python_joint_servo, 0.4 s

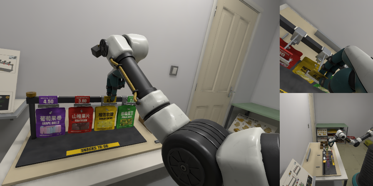R joints 55 12 73 -4 -89 16, 652 -372 1078, 5 -3 -100, 91 -42 6, 1, tips 15 39 125, 24 55 125, 6 55 126, -10 43 56, -22 42 51. Torso joints 370. Base. Camera 280 -29 1230, 56 -80 -24, -79 -60 14
arm.servo_j([0.968, 0.211, 1.280, -0.075, -1.558, 0.274])
arm.gripper.move(0.001)
arm.move_thumb(0.015, 0.039, 0.125)
arm.move_index(0.024, 0.055, 0.125)
arm.move_middle(0.006, 0.055, 0.126)
arm.move_ring(-0.010, 0.043, 0.056)
arm.move_little(-0.022, 0.042, 0.051)
torso.move(0.370)
base.move(0.000, 0.000, 0.000)

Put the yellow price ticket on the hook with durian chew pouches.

arm.servo_j([0.967, 0.211, 1.281, -0.075, -1.558, 0.274])
arm.gripper.move(0.010)
arm.move_thumb(0.015, 0.035, 0.125)
arm.move_index(0.024, 0.059, 0.125)
arm.move_middle(0.006, 0.060, 0.126)
arm.move_ring(-0.010, 0.042, 0.058)
arm.move_little(-0.022, 0.041, 0.052)
